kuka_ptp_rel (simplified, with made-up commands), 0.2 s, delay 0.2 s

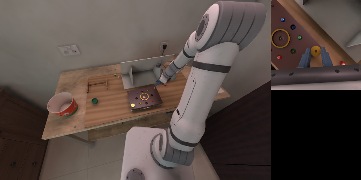R joints 7 24 124 43 33 -112, 516 26 941, 15 36 -92, 93 -36 1, 25. Torso joints 521. Base. Head 5 54. Camera -4 156 1543, 59 5 -81, 8 -100 0

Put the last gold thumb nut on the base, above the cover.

PTP_REL {A1 -0.10, A2 0.46, A3 0.06, A4 0.56, A5 -0.41, A6 -0.50}
GRIP(0.0)
